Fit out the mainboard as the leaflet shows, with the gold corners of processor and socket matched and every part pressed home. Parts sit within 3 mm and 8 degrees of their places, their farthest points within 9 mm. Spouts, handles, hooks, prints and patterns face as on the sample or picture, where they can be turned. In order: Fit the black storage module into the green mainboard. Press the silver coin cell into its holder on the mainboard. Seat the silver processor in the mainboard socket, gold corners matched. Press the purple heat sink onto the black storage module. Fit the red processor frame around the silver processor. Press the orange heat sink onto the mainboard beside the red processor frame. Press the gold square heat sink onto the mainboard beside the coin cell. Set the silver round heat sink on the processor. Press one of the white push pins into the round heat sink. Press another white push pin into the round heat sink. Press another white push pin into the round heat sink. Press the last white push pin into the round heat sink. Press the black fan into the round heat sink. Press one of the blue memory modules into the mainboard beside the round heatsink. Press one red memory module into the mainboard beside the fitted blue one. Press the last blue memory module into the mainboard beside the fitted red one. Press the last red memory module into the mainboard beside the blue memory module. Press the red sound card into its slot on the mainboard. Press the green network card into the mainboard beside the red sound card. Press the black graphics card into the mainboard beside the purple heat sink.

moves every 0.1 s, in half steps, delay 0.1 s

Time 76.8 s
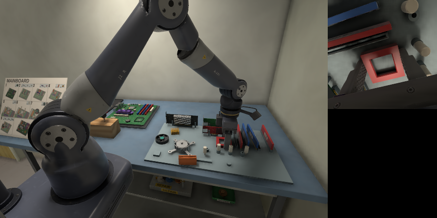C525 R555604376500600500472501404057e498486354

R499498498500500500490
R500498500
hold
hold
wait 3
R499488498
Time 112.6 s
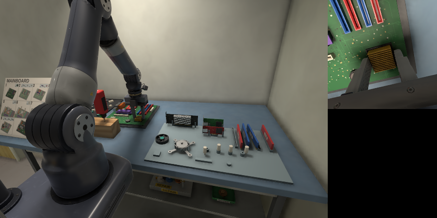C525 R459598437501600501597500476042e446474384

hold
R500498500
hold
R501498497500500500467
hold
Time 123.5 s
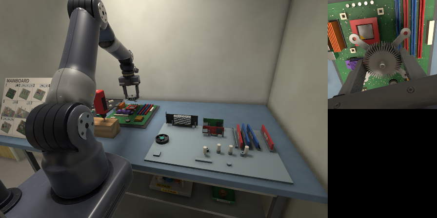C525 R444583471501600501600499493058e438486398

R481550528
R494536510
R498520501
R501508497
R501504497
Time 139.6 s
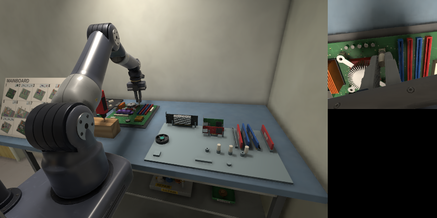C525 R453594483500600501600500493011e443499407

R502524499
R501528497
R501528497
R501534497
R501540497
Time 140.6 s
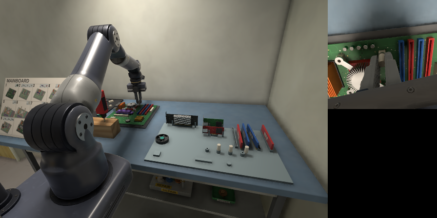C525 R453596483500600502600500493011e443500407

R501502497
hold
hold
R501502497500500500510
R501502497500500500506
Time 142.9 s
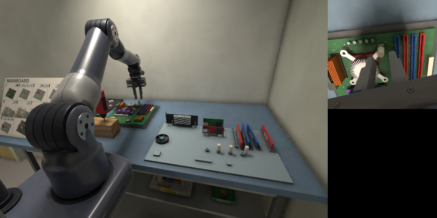C525 R455587481501600502600500493024e444494403

R551470443501506502500
R565478427500508500500
R573484420500512500500
R574490418500514500500
R574496418499516498500
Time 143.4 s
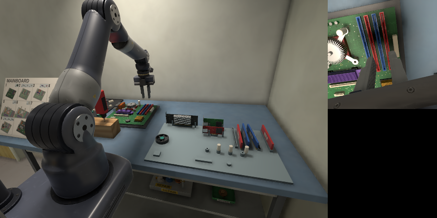C525 R472582463500600502599501484024e451481391

R576498417497516499500
R574498418498514501500
R575498420500516500500
R576498417499516498500
R576500417499516498500
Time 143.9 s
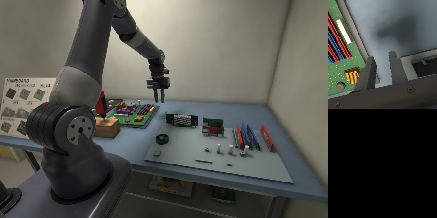C525 R490581443500600502596500471024e458475381

R572500419500516500500
R573498420500516500500
R574498418498516501500
R575500419497514499500
R575500419499514498500
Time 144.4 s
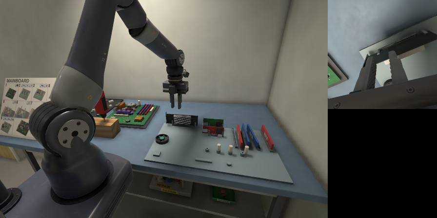C525 R513582418500600501590500456024e468471368

R575498419500516500500
R574498418500516500500
R573500420499516498500
R575500419499516498500
R575500419498516501500
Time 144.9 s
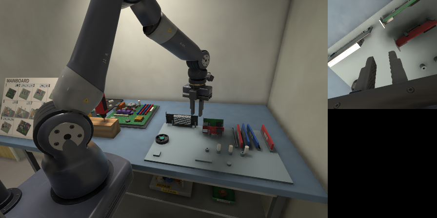C525 R534582396500600501582500443024e477471358

R575500419498516501500
R573500420499516498500
R573502420499514498500
R572506419500514500500
R572512421500512500500
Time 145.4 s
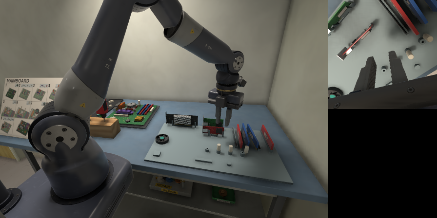C525 R554582374500600501573501432024e489476349

R569518425499508498500
R555528441499506498500
R538534460
R518530479
R505520493
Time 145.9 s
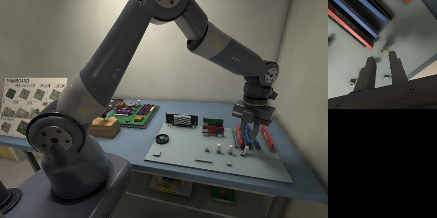C525 R567590360500600501570500428024e499483344

R499512498
hold
R498500501
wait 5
R496500502
hold
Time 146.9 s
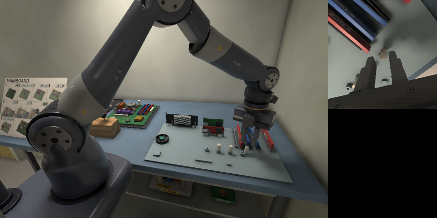C525 R567592360501600501570500428024e499484344

hold
hold
R498504496
R496512493498500501500
R496524493
R498532496
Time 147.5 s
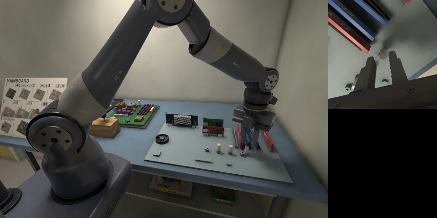C525 R567594359500600500570500428024e500485344

R497528499
R498518501
hold
R500502500
hold
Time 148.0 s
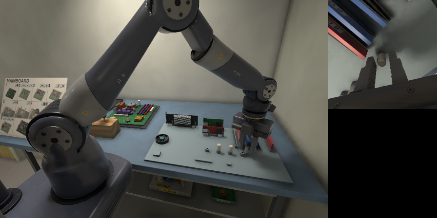C525 R567599359500600500570500428024e502487345

hold
R497498499500502500476
hold
hold
hold
hold
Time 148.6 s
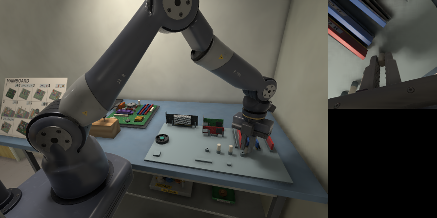C525 R567599359500600500569500428011e502487345

hold
R500490500
R498478501
R496462502
R494446506
R482432517
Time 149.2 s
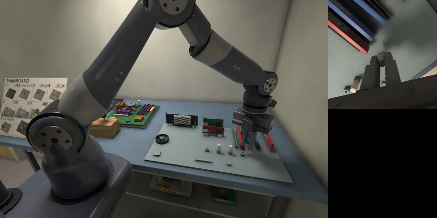C525 R566592360500600500569500428011e499484344

R465424532
R447432549
R433450562500498500500
R424468570
R421482573
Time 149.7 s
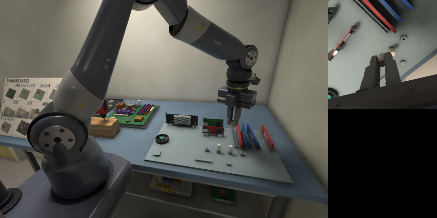C525 R552576374501600500569499428011e484472349

R421492573
R421496573
R419498574
R421498573
R421500573
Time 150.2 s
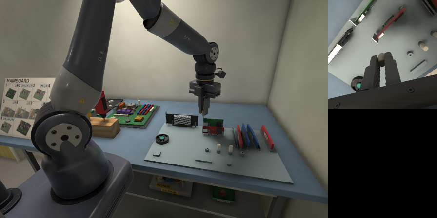C525 R530575394501600500570499428011e473468356

R421498573
R421498573
R420500576501498502500
R421500573
R421500573
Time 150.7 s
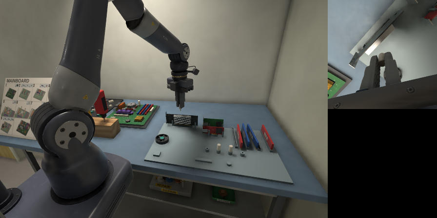C525 R509575415500600500570500429011e464467364

R421498573
R423498572
R424500574
R422500575
R422498575
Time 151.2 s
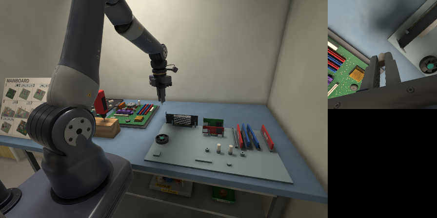C525 R487575436500600500570500429011e456469373

R423498572500498500500
R423500572
R421500573
R422498575
R422498575
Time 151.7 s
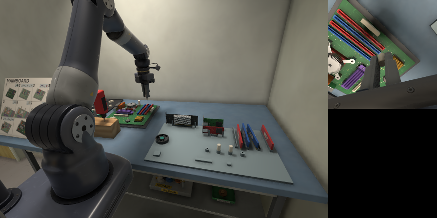C525 R466575457501600500571499429011e448475385

R424500574
R423502572
R423506572
R425514572
R428528570
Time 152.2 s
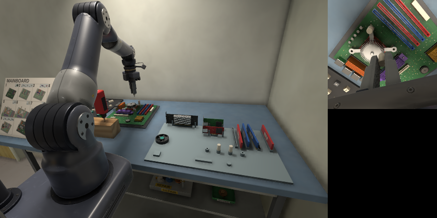C525 R444577478500600500571499429011e439488399

R437540561
R456548541
R474550523503498501500
R489538508
R498524501
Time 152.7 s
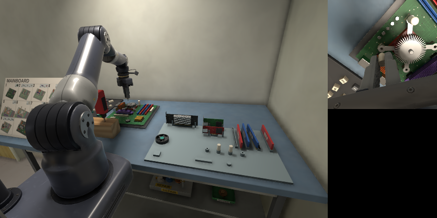C525 R433588488500600500571500430011e434500408

R502510499
hold
R501500497
hold
hold
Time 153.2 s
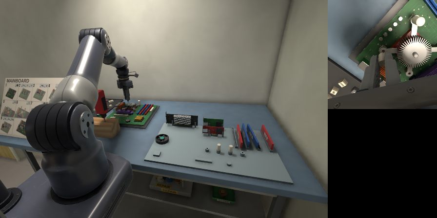C525 R433591489500600501571500430011e433502409

hold
hold
hold
R504498495
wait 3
R501502497
R501508497500502500500
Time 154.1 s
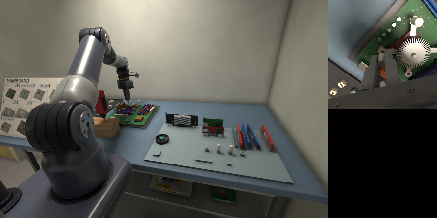C525 R434591488500600501571500430011e434501409

R502510499
R502510499
hold
hold
hold
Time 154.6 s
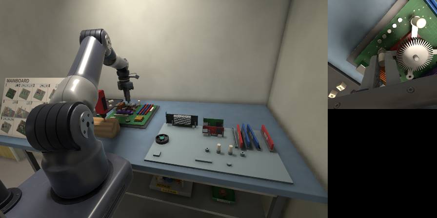C525 R434593488500600501571500429011e434503409

R501504497
R501510497
R501516497
R502520499
R502524499
R502528499
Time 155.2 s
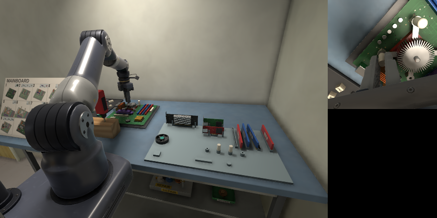C525 R434595488500600501571500429011e434504410

R502532499
R502534499
R502540499
R504546498
R504546498497500499500
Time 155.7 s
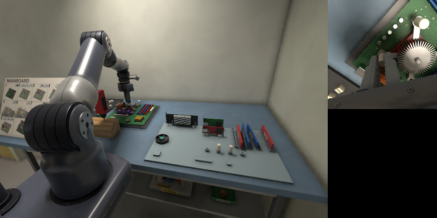C525 R434596488500600501571501429011e434504410

hold
hold
R501524497
R501504497500500500500
R501500497
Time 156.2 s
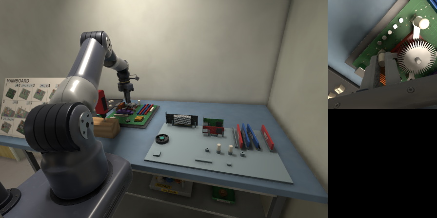C525 R434596488500600500571500429011e434504410

R503498496
hold
hold
R501498497500500500510
R501498497500500500506
hold
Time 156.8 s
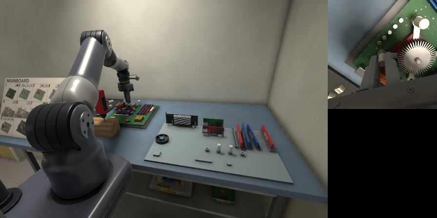C525 R434596488500600500571500429020e434504410

hold
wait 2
R502488499
R502476499
R501470497
R501472497
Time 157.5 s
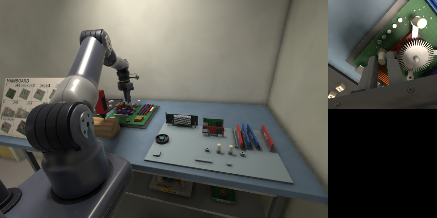C525 R434592488500600500571500429017e434502409

R501484497
hold
hold
hold
R503490496500500500507
R507480492
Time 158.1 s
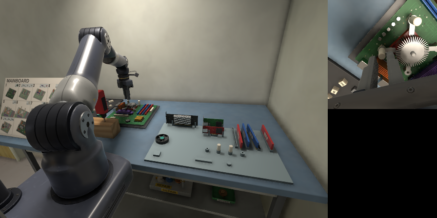C525 R434589488500600500571500429023e434501408

R520470478
R534466462
R549470442
R563478426
R571486420
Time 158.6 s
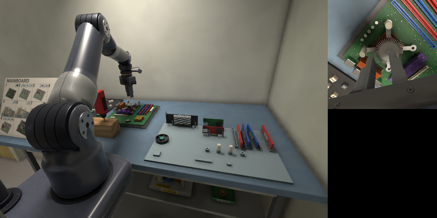C525 R444582476500600500571500429024e439488399

R572490419500502500500
R573494416
R571496417
R573498416
R571498417
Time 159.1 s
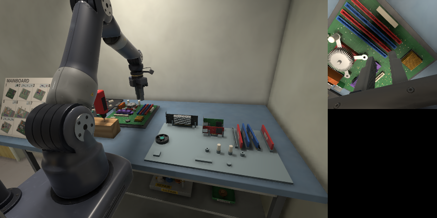C525 R464581454500600501570501429024e447475385

R571498417
R571498417
R571498417
R571500417
R571500417
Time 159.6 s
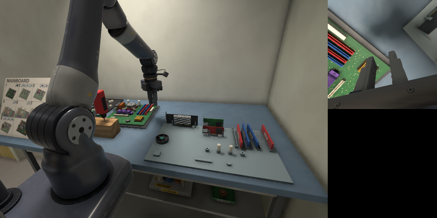C525 R484581432500600501570501429024e455468372

R571498417
R572498419
R571500420
R572500419
R572498419
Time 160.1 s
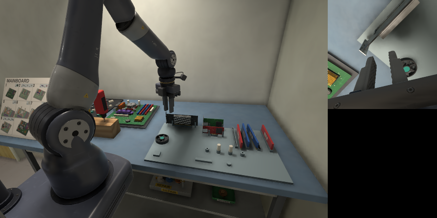C525 R504581409500600500570500429024e462465362

R572498419500502500500
R571500420
R571500420
R572500419
R572502419
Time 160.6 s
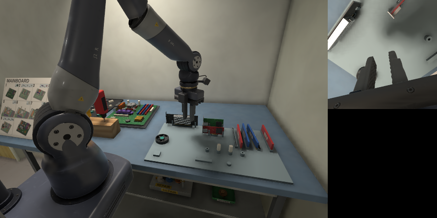C525 R523581387499600501570501428024e471466353

R571506420
R568512423
R564520428
R551530442
R537534458
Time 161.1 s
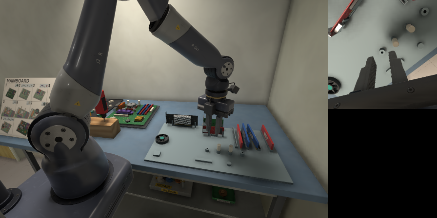C525 R541586366499600500570501428024e482470346

R520528478
R505520493
R498510501
R498504501
hold
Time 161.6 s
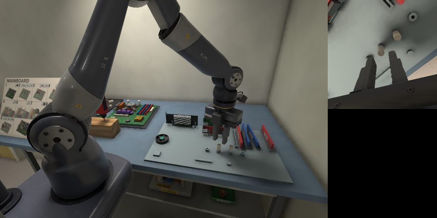C525 R544591364500600500570500428024e486473346

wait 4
R496500502
hold
hold
hold
R501506502
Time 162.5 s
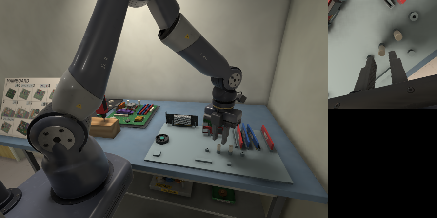C525 R543591364500600500570500428024e486473346

R501516502
R501528502499502498500
R498534501
R498530501
R500518500
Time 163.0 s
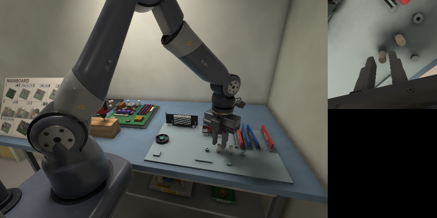C525 R544598364501600500569499428024e490476347

R499508498
hold
hold
hold
R500498500500500500476
hold
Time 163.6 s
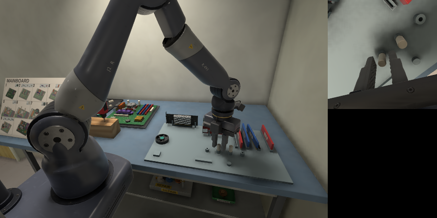C525 R544599364500600500569499428023e490476348

hold
hold
hold
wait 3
R498490501
R498478501
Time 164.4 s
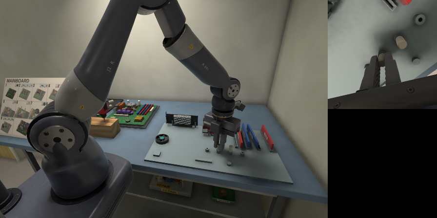C525 R544598364500600500569499428011e490476347

R500462500
R496446502
R483432516
R467426531
R449436550500498500500
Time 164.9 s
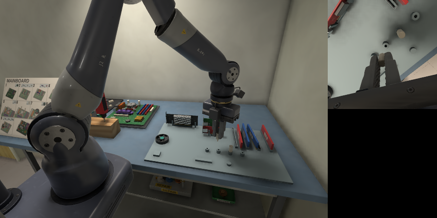C525 R540583368501600500569499427011e480469346

R435454566
R427472575
R423482577
R425492576
R426498578
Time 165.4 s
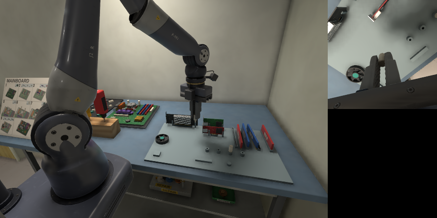C525 R523575386501600499570499428011e468464350

R424500579
R422498580
R424498579
R424500579501498502500
R426500578
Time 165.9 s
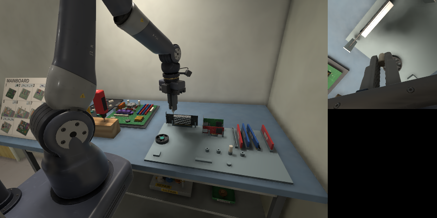C525 R500575410501600500570499429011e458463359

R426500578
R426500578
R424500579
R425500576
R426500578
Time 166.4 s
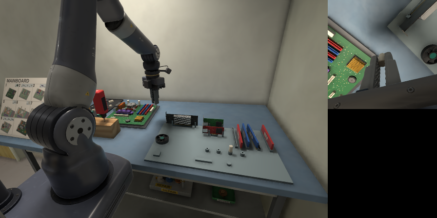C525 R479575432501600500570499429011e452466370

R426500578
R426502578500498500500
R426508578
R427514575
R429526571
